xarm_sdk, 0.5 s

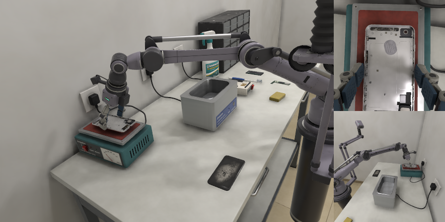R 609 426 125, 42 5 -91, 11 -99 0, 77. Camera -37 858 536, 58 -66 -48, -79 -60 -13
arm.set_servo_cartesian([608.7, 425.9, 125.1, -179.9, -24.9, 6.0])
arm.set_gripper_position(615)

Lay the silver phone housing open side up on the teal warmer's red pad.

arm.set_servo_cartesian([613.4, 425.6, 114.5, -179.6, -25.1, 5.8])
arm.set_gripper_position(539)
